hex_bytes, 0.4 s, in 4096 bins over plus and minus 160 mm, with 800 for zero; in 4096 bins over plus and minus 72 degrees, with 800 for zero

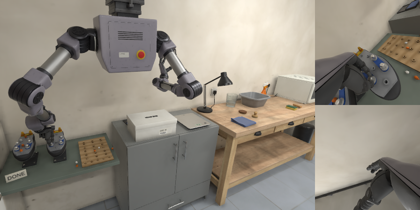R 103 149 1405, 64 -68 34, -73 -41 55, 96, tips 15 -12 123, 26 105 124, 5 106 125, -16 106 122, -40 102 103. L -647 625 975, -1 100 0, 22 0 -98, 3, tips 17 -33 124, 21 -58 125, 5 -44 64, -12 -41 57, -27 -39 52. Base. Camera 813, 1 34 94, 100 -3 0

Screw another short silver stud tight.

8008008008008008000008008008008008008008008008008008008008008008008017FA8008017FE917FFF8008008008008008008007F37F87FE7E57F27FD7F37F1800800800
